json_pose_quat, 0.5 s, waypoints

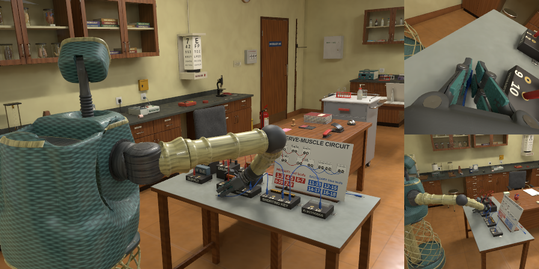R 779 -203 30, -13 80 -58, 99 16 0, 11. Base. Camera -907 -936 817, 87 43 -24, 44 -90 -4
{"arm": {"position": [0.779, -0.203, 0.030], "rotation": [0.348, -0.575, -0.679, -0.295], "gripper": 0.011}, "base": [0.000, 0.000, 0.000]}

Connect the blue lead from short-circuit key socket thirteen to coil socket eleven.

{"arm": {"position": [0.779, -0.202, 0.040], "rotation": [0.349, -0.572, -0.681, -0.294], "gripper": 0.006}}
